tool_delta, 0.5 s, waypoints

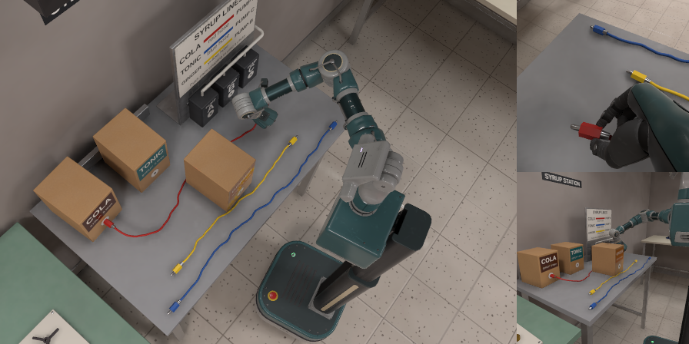R 167 1580 959, -5 76 64, 86 36 -35, 6, tips 14 31 124, 17 60 124, 6 45 62, -10 43 56, -22 42 51. Base. Camera 1665, 8 91 40, 100 -9 0

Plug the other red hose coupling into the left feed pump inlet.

R475464492547472462494t502515495i501486495m500500500r500500500l501499501 B500500500
